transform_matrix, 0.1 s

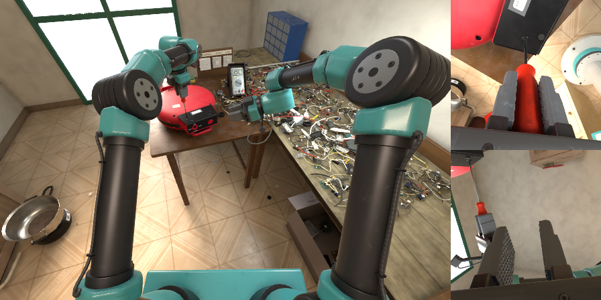R 642 -36 281, 8 92 -38, -100 9 0, 29. L 800 187 279, 2 -1 -100, -73 -69 0, 21. Camera 48 -1 739, 66 -1 -75, -1 -100 0
right matrix: -0.035 -0.996 0.085 0.642 -0.381 0.092 0.920 -0.036 -0.924 0.000 -0.382 0.281; gripper: 0.029
left matrix: 0.687 -0.726 0.017 0.800 -0.726 -0.687 -0.014 0.187 0.022 -0.003 -1.000 0.279; gripper: 0.021

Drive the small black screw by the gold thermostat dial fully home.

right matrix: -0.036 -0.996 0.085 0.642 -0.381 0.092 0.920 -0.036 -0.924 0.001 -0.383 0.280
left matrix: 0.607 -0.794 0.007 0.801 -0.794 -0.607 -0.007 0.186 0.010 -0.002 -1.000 0.263; gripper: 0.000
